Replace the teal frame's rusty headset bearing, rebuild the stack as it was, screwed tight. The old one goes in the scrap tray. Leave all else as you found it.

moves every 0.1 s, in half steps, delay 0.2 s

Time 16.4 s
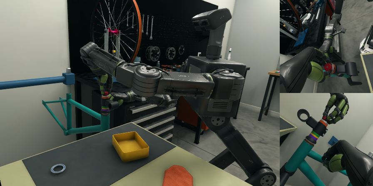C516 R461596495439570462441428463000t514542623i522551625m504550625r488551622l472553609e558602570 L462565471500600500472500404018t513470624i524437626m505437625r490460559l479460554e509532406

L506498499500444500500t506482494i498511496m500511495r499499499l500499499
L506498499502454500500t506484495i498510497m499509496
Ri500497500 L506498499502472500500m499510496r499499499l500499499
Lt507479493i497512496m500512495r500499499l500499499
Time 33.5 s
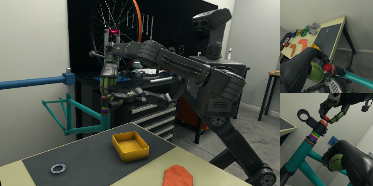C516 R461596494439570462441428463000t515542623i522551626m504550625r488551622l472553609e558602570 L462565472500600499500501600029t513475624i524431625m506431625r490457556l478458551e513512441

L502498498500530500500i500499500r500501504l501502506
L503498496500558500500e490496442
L505498497500586500500r500500502l500500503
L503498496500604500500l500500502e496492402
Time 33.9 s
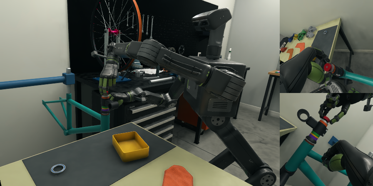C516 R461596495439570462441428463000t515542623i522551626m504550625r488551622l472553609e558602570 L462565472500600499522501598032t514477624i524430625m506430625r490459561l479461557e512511435

L503496496500610500500r500500502
L502498498500610500500r500500502
L502498498500610500500r500500502l501500501
Ri500498499 L504498499500612498500r500500502
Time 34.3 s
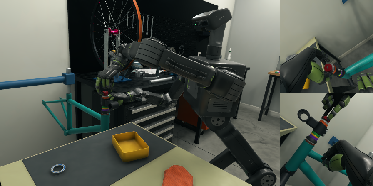C516 R461596494439570462441428463000t515542623i522551626m504550625r488551622l472553609e558602570 L462565471500600500585500553032t514477624i524430625m506430625r490459563l478461558e512510413

L504498499500612498500
Rt500501499 L503500496500610500500r500501501e518534420
L501500496500602500500r500501501
Rt500501499 L500498498500592500500
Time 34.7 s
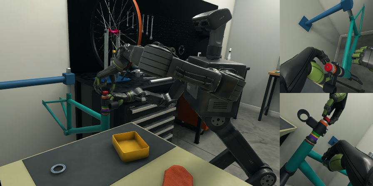C516 R461596494439570462441428463000t515542623i522552626m504550625r488551622l472553609e558602570 L462564471500600499599500483032t514477624i524430625m506430625r490459565l479461559e514514397

L500498500500588500500
L500498500500588500500
Rt500502500 L502500498500588500500e491532509
L502500498500592500500
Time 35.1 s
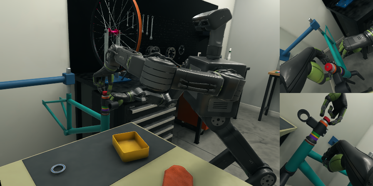C516 R461596494439570462441428463000t515542623i522551625m504550625r488551622l472553609e558602570 L462564471500600499559500419032t514477624i524430625m506430625r490460566l479461559e516524388

L500496500500596500500
L502498500498602500500
L502498500498608502500e469506607
L502500500500602502500
